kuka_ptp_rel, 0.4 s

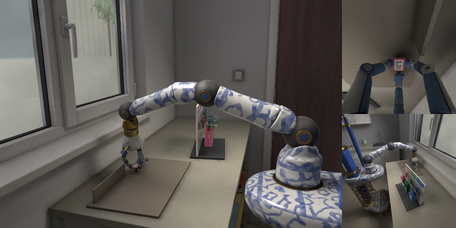R joints -5 62 -7 49 -7 69 31, 693 -34 892, 2 -22 -98, 89 -44 11, 30, tips 0 -21 147, 17 11 147, -24 13 146. Torso joints 527. Base. Camera 174 983 1351, 32 -92 -21, -95 -33 -2

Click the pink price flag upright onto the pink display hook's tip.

PTP_REL {A1 0.25, A2 -4.89, A3 0.01, A4 2.40, A5 0.17, A6 1.67, A7 -0.92}
GRIP(15.2)
